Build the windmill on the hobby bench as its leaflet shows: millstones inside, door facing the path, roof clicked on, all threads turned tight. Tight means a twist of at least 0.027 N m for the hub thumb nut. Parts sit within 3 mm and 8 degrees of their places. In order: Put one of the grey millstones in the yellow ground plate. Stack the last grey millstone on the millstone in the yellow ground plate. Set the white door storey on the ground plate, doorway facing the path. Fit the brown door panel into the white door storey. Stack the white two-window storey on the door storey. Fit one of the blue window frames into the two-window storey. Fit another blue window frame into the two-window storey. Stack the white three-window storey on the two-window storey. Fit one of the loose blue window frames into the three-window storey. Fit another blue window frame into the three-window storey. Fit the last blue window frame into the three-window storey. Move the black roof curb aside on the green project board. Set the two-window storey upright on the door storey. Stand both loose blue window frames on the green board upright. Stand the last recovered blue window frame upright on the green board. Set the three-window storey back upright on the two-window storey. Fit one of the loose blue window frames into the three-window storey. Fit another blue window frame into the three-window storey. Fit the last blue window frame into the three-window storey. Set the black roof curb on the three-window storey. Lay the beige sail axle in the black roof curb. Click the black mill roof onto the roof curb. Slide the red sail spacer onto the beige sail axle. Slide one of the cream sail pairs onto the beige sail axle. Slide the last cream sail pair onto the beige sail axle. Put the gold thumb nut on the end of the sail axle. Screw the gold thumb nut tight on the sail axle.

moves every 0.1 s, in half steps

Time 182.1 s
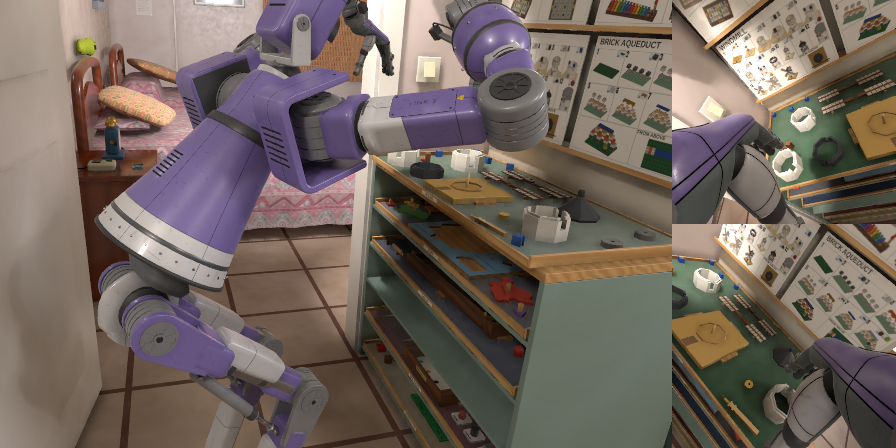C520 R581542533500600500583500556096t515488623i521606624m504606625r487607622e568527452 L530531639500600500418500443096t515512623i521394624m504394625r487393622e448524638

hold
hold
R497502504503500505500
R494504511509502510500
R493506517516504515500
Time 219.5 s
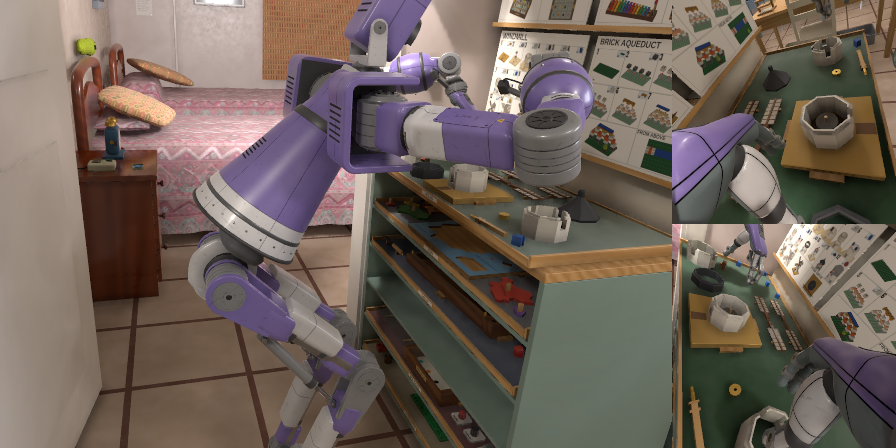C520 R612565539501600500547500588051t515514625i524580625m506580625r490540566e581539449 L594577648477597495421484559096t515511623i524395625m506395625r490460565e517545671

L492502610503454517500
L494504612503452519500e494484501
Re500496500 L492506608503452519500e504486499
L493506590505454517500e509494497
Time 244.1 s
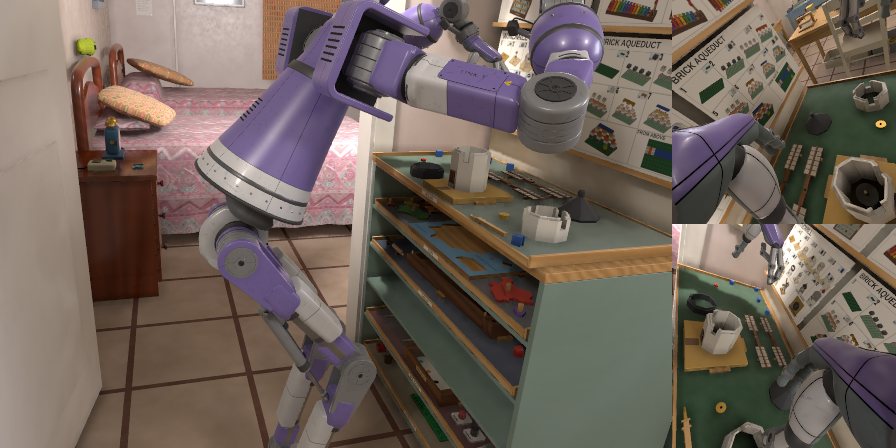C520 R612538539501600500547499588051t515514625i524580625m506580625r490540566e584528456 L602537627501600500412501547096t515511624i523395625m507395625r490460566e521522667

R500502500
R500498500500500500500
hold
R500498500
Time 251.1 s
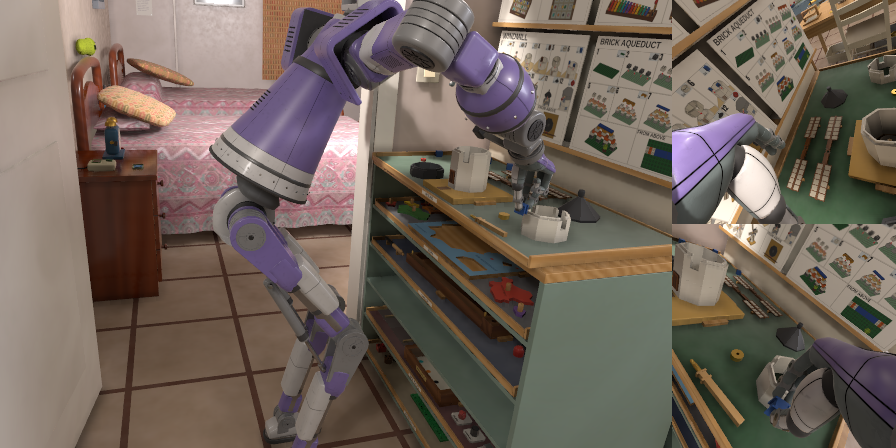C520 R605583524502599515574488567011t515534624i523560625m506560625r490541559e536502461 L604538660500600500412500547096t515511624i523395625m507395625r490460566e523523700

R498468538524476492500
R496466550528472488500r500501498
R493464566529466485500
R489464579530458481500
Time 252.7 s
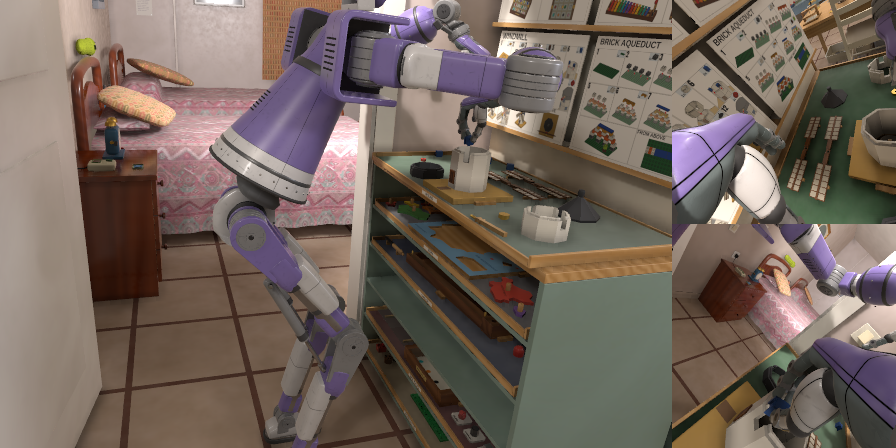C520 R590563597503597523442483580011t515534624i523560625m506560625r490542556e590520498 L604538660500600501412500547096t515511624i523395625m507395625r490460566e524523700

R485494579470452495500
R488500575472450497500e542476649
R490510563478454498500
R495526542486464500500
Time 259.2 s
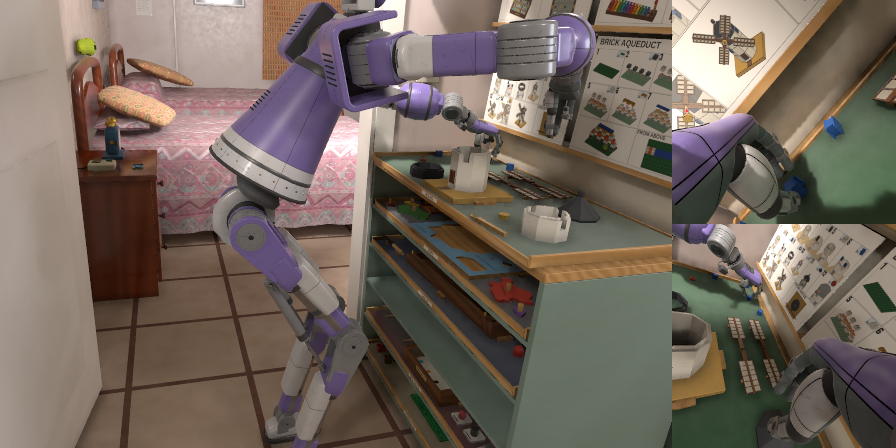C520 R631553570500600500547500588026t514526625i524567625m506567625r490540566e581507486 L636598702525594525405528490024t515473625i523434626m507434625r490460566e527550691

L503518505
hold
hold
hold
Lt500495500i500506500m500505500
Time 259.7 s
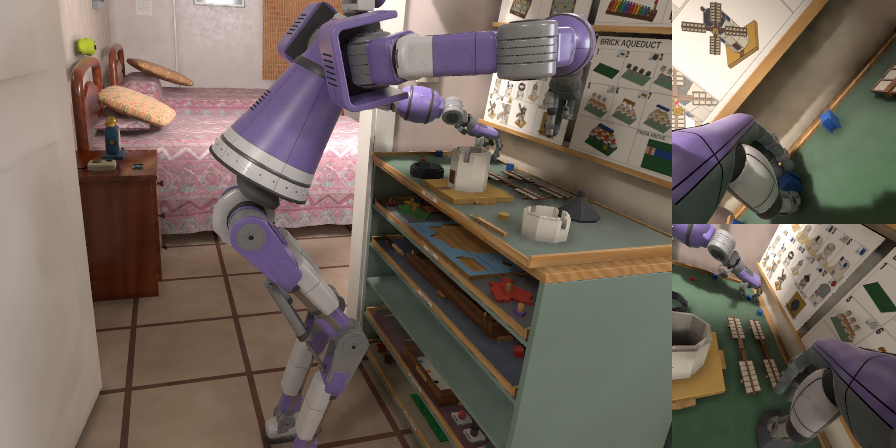C520 R631553570500600500547500588026t514526625i524567625m506567625r490540566e581507486 L637601703525594525405528490024t515473625i523434626m507434625r490460566e527551690

hold
Lt500495500i500506500m500506500
Lt500495500i500506500m500506500
Lt500499500i500506500m500506500
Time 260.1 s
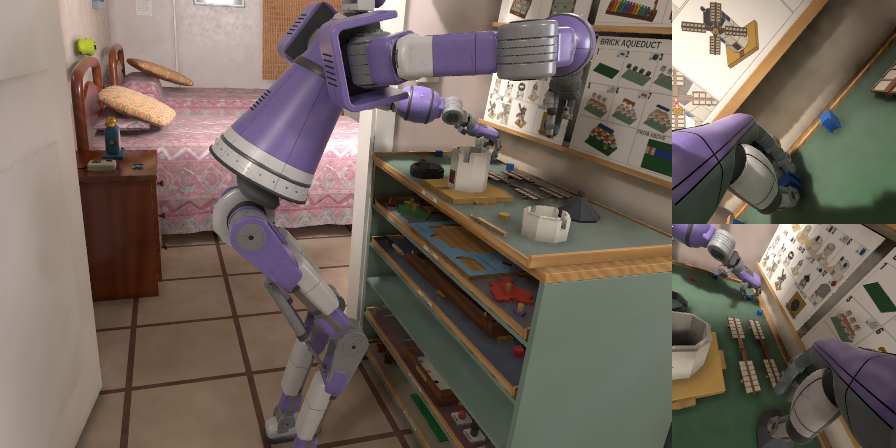C520 R631553570500600500547500588026t514526625i524567625m506567625r490540566e581507486 L637601703525594525405528490013t515468625i524441626m507440626r490460566e527551690

Lt500498499i500502499m500501499
Lt500493497i499503498m499502498
Lt501487496i499503498m499503498r500500497
Lt501486496i499505498m499505498
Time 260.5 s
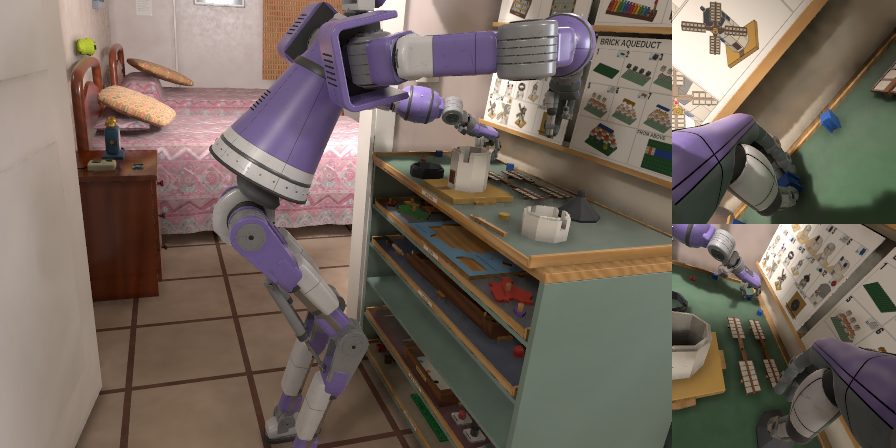C520 R631553570500600500547500588026t514526625i524567625m506567625r490540566e581507486 L637601703525594525405528490011t515467624i523441625m506441625r490460564e527551690

Lt501488497r500500497
L499492496500502500500r500500497
L496476489500508500500i499506498
L497468467502518500500r500500497e489476516
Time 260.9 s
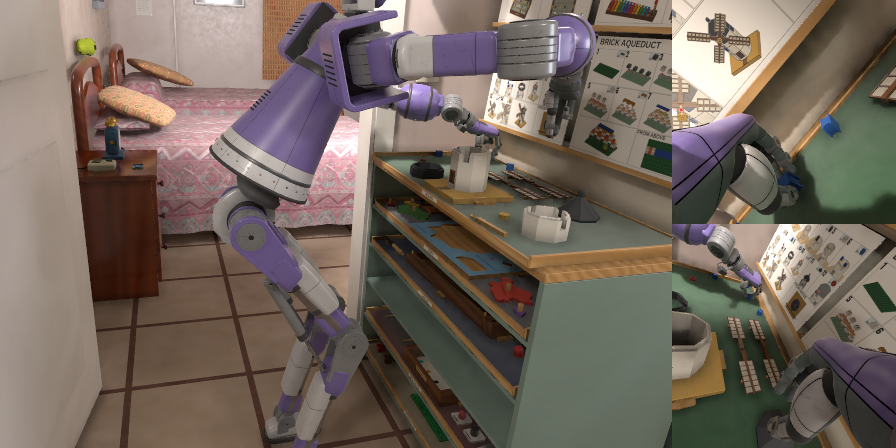C520 R631553570500600500547500588026t514526625i524567625m506567625r490540566e581507486 L636598701526593524404528493011t515467624i523441625m506441625r490460561e527550691

L503470436506532501500
L509478410508542501500r500499497
L513484399510546502500
L512484390510546502500
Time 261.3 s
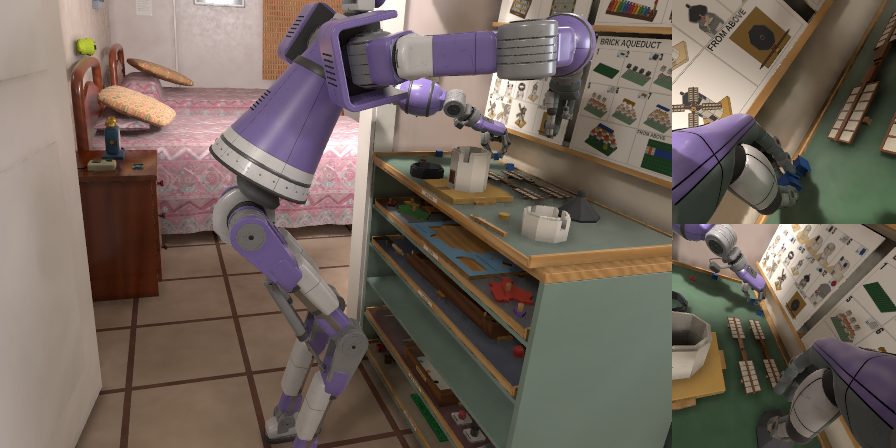C520 R631553570500600500547500588026t514526625i524567625m506567625r490540566e581507486 L638593682532592522407527524011t515467624i523441625m506441625r490459558e527546693

L508480390510544504500r500499498
L502476393510544504500
L499472394510546504500
L493468395511548506500r499499499e529468495
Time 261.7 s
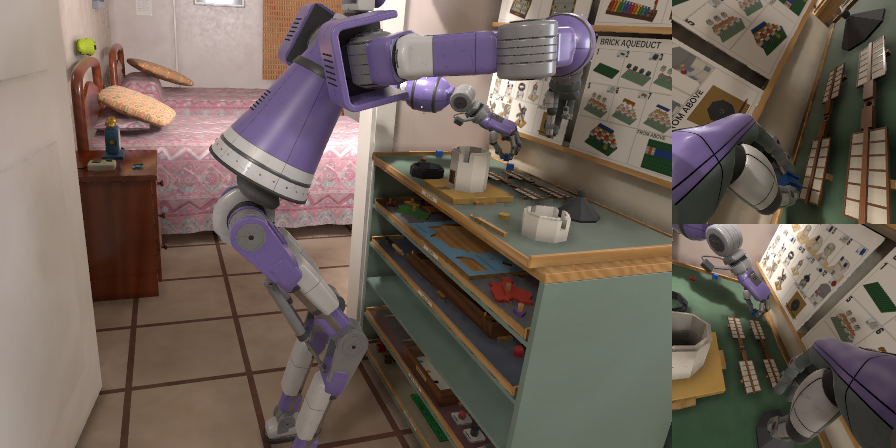C520 R631553570500600500547500588026t514526625i524567625m506567625r490540566e581507486 L638588660537591518419522554011t515467624i523441625m506441625r490458556e532543691

L488462401511548506500
L480458399509550508500
L474456402507550509500
L466454409507550509500
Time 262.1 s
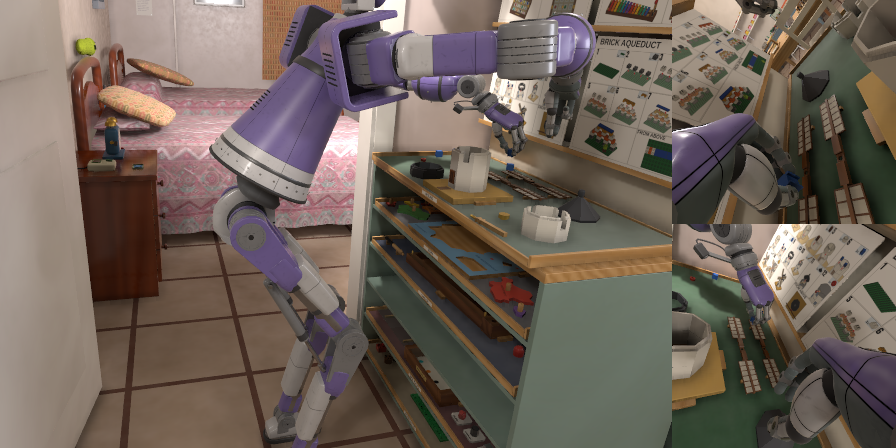C520 R631553570500600500547500588026t514526625i524567625m506567625r490540566e581507486 L634579639537592511442514580011t515467624i523441625m506441625r489457555e538537690

L460450412505550509500
L451448415504552511500
L444450422502552511500
L435454424500554510500
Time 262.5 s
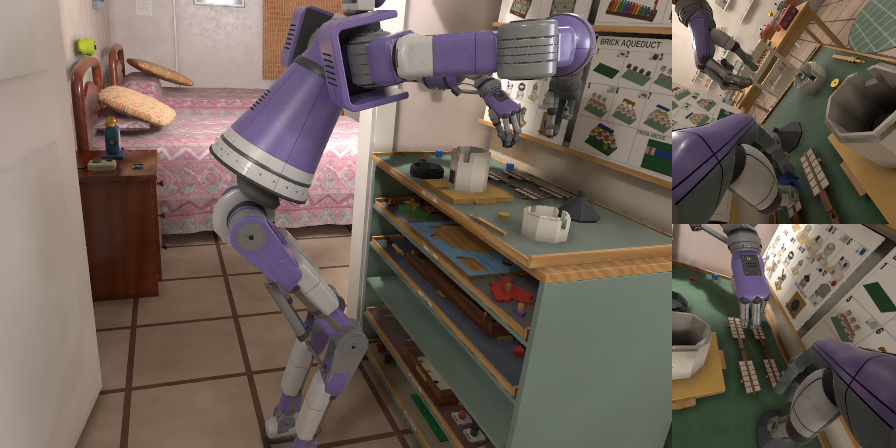C520 R631553570500600500547500588026t514526625i524567625m506567625r490540566e581507486 L623569622534594501475508596011t515467624i523441625m506441625r489457555e543533687

L431458430498554512500e520482489
L424464435498554512500
L419472440498554512500
L412484443496558512500
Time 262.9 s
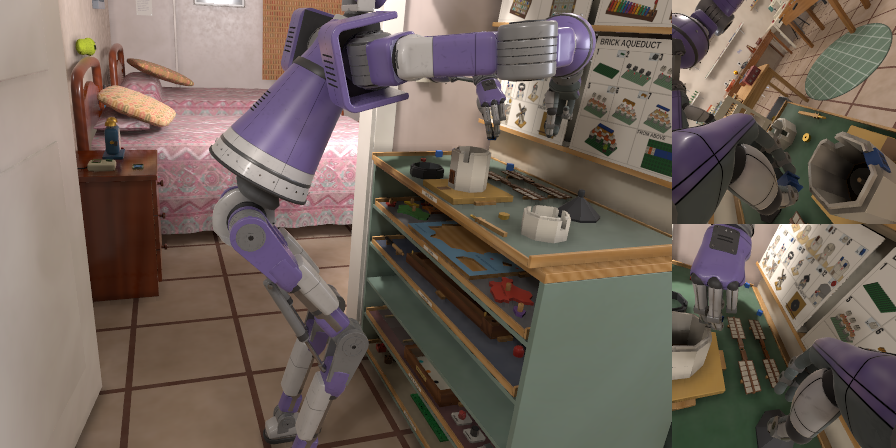C520 R631553570500600500547500588026t514526625i524567625m506567625r490540566e581507486 L606563608525596489513508599011t515467624i523441625m506441625r489457555e546530685

L413500449494560511500
L426518459496556510500
L452532474499544506500e516518478
L474532486499530504500
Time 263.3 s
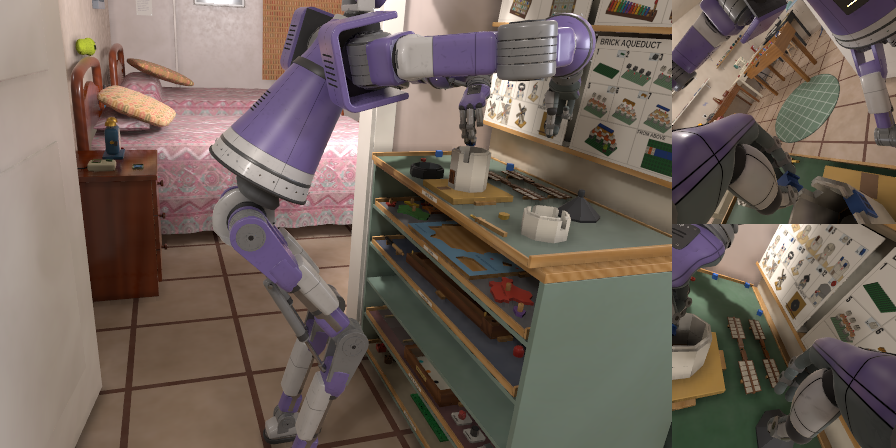C520 R631553570500600500547500588026t514526625i524567625m506567625r490540566e581507486 L592567600514597480547511588011t515467624i523441625m506441625r489457555e549534681

L493516495
L498506500500504502500
hold
L500500500
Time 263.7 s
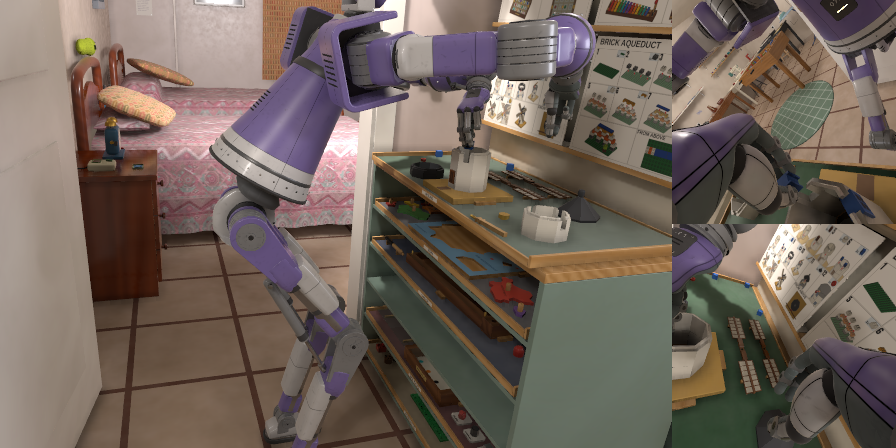C520 R631553570500600500547500588026t514526625i524567625m506567625r490540566e581507486 L592568600513597479550512586011t515467624i523441625m506441625r489457555e550535680

L500504500
L498514500500498500500
L498518500
L498516500
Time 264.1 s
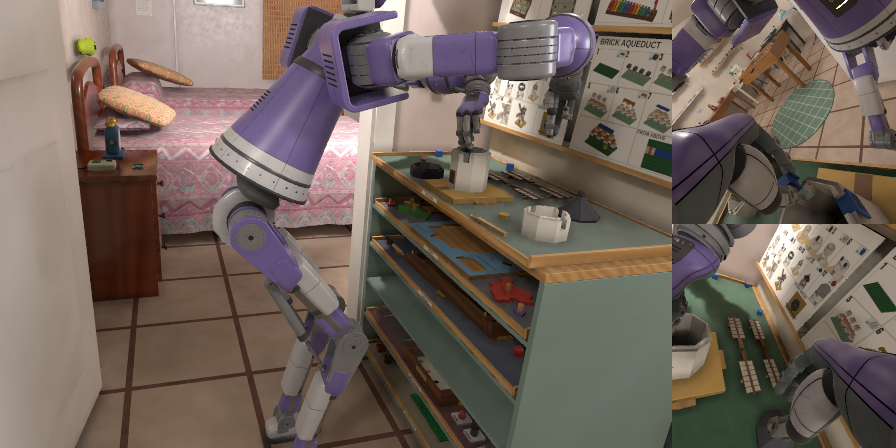C520 R631553570500600500547500588026t514526625i524567625m506567625r490540566e581507486 L591571600513597479549512586011t515467624i523441625m506441625r489457555e549536680

L500512500
L500510500
L502508500
hold
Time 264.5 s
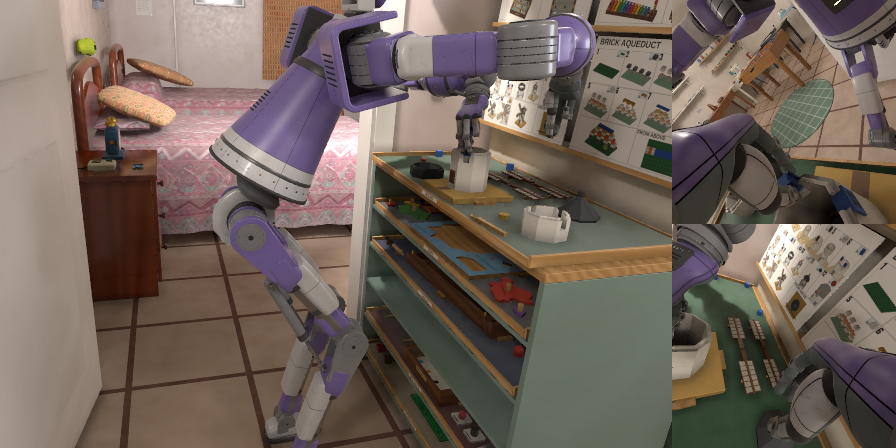C520 R631553570500600500547500588026t514526625i524567625m506567625r490540566e581507486 L592572600513597479549512586011t515467624i523441625m506441625r489457555e549538680

L500502500
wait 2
L500510500
L500520500
L498524500498498498500
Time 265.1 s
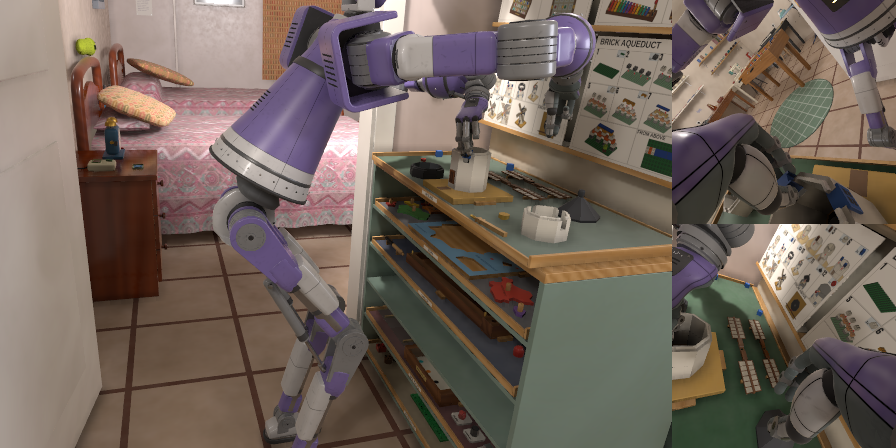C520 R631553570500600500547500588026t514526625i524567625m506567625r490540566e581507486 L591575600513597479549512586011t515467624i523441625m506441625r489457555e549539680

L500518500
L500510502
L500504500
hold
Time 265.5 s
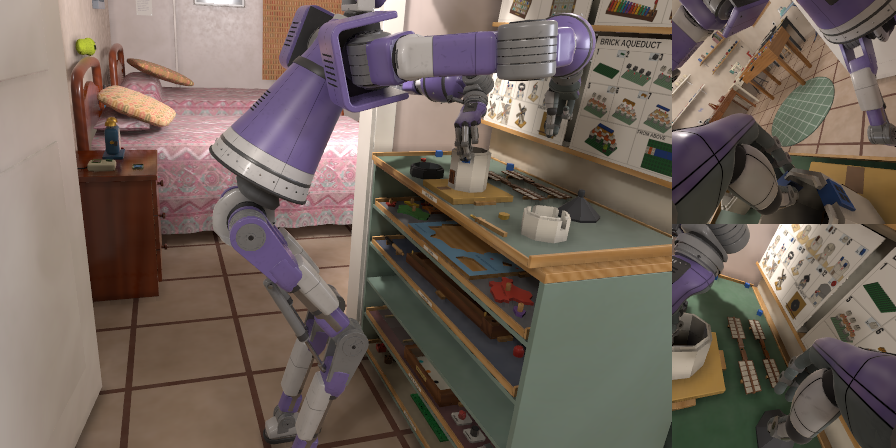C520 R631553570500600500547500588026t514526625i524567625m506567625r490540566e581507486 L591577600514597478549512587011t515467624i523441625m506441625r489457555e548540680

hold
R498504489498516500500t501498499i500502500m500503500 Lt500492498i499505499m500504498
R498512477496536501500t501493499i500508500m500508500 L500500500500502500500t500497499i500502499m500501499
R494522461495550503500t500487500i500513500m500513500 Lt500501500i500499500m500499500
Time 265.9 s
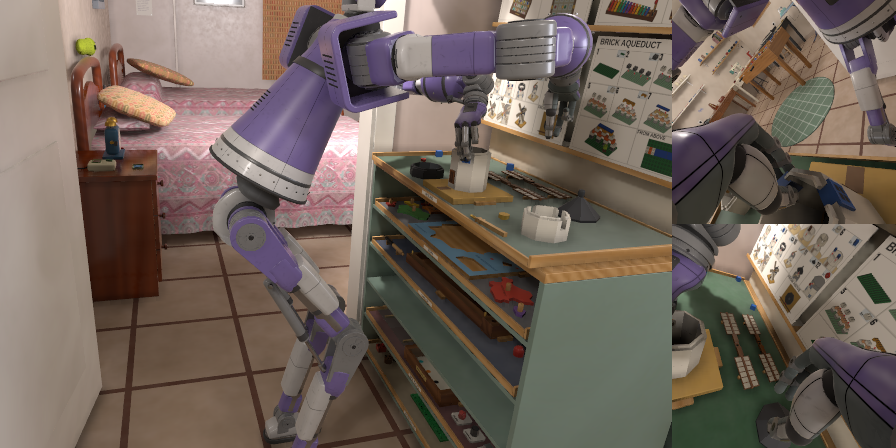C520 R631554568499600499557501582031t515524624i524570625m506570625r490540566e579507484 L591577600514597478549512586011t515467624i523441625m506441625r489457555e548540680

R494532448495556503500t500483500i500516500m500516500 L500498500500500500500t500501500i500498500m500498500
R494540440493560503500t500482500i500517500m500518500 L500480500t500502500i500498500m500498500
R492544438494562501500t500482500i500518500m500518500 L502462502500496498500t500502500i500497500m500497500
R490548438496562499500t500483500i500515500m500518500 L505454509499484492500t500505500i500494500m500494500r500501502e489472520
